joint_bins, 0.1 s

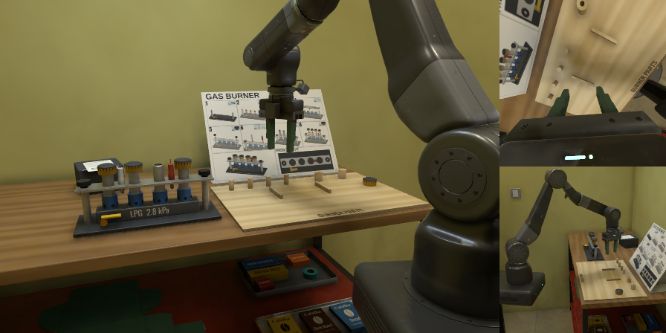R joints -28 39 77 0 65 74, 561 199 137, 0 0 -100, -72 -70 0, 52. Torso joints 435. Base. Camera -409 337 325, 97 -6 -24, -6 -100 -1

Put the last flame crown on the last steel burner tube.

136 128 130 128 126 120 120 128 128 128 128
